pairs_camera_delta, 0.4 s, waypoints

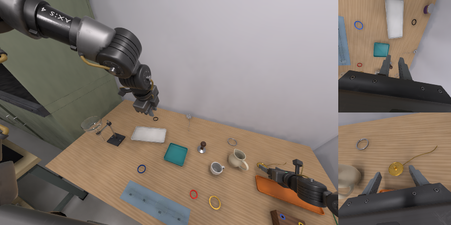R 564 314 634, 12 7 99, 99 11 -13, 76. L -75 -6 515, 12 49 87, 37 -83 42, 22. Head 9 41. Camera 712, 0 -75 -66

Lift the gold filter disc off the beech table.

R: position x=+1 y=+0 z=+0 | L: position x=-15 y=-18 z=+4 rotation rx=+1.2 ry=-4.4 rz=-6.3
